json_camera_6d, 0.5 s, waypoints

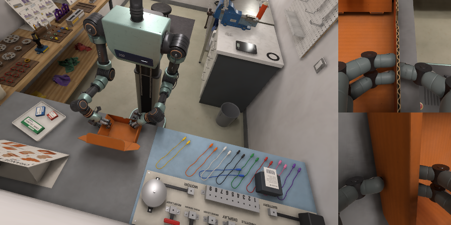R -423 99 1136, 40 60 69, 89 -9 -44, 29, tips 0 -21 126, 12 26 131, -12 26 131. L -259 63 1159, -80 20 57, 22 -78 59, 0, tips 0 10 129, 12 -5 130, -12 -5 130. Base. Camera 1914, 10 -55 -83
{"right": {"position": [-0.423, 0.099, 1.136], "rotation": [0.200, -0.798, 0.568, 0.892, -0.092, -0.442], "gripper": 0.029, "thumb": [0.000, -0.021, 0.126], "index": [0.012, 0.026, 0.131], "middle": [-0.012, 0.026, 0.131]}, "left": {"position": [-0.259, 0.063, 1.159], "rotation": [-0.563, -0.595, -0.573, 0.223, -0.777, 0.589], "gripper": 0.000, "thumb": [0.000, 0.010, 0.129], "index": [0.012, -0.005, 0.130], "middle": [-0.012, -0.005, 0.130]}, "base": [0.000, 0.000, 0.000]}

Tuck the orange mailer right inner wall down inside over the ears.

{"right": {"position": [-0.422, 0.104, 1.141], "rotation": [0.193, -0.803, 0.564, 0.950, 0.009, -0.312], "gripper": 0.022, "thumb": [0.000, -0.015, 0.126], "index": [0.012, 0.018, 0.127], "middle": [-0.012, 0.018, 0.128]}, "left": {"position": [-0.261, 0.063, 1.160], "rotation": [-0.561, -0.597, -0.573, 0.226, -0.776, 0.588], "gripper": 0.000, "thumb": [0.000, -0.006, 0.118], "index": [0.012, 0.008, 0.122], "middle": [-0.012, 0.008, 0.122]}, "base": [0.000, 0.000, 0.000]}
